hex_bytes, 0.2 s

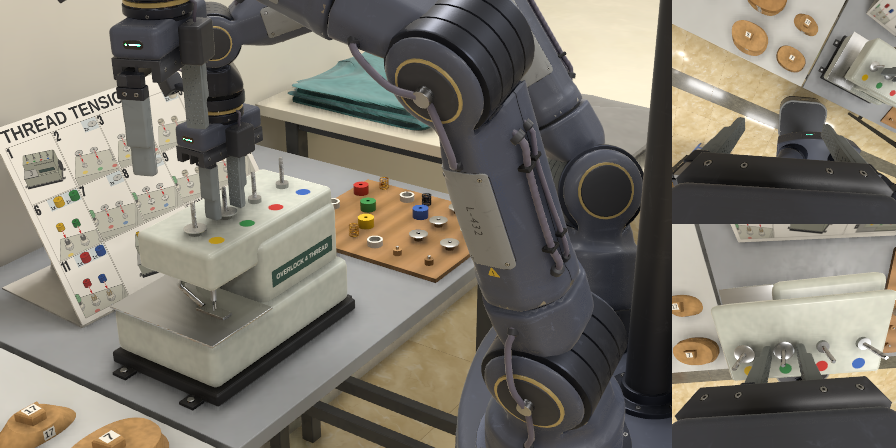R -162 598 1314, 0 100 0, 60 0 80, 36. L -166 378 982, 0 100 0, 28 0 96, 110. Base. Camera 808, -1 43 90, 100 3 0

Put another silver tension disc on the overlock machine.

7F97FD7FE800800800A35800800800800800800000800800800
